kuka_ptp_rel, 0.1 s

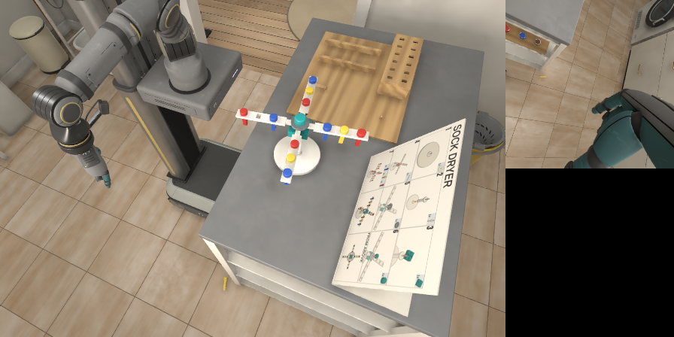R joints 45 32 -52 76 23 72 -64, 105 -461 1099, -56 15 -81, 65 -53 -55, 61, tips 13 -11 103, 13 89 104, 5 36 62. Torso joints 586. Base. Camera 638 -632 1717, -26 43 -87, 91 40 -7

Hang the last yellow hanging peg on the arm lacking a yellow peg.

PTP_REL {A1 -0.19, A2 -0.19, A3 -0.08, A4 0.22, A5 -0.12, A6 -0.08, A7 0.05}
GRIP(60.8)
SET_base({forward -3.0, left -9.7, turn_left 0.00})
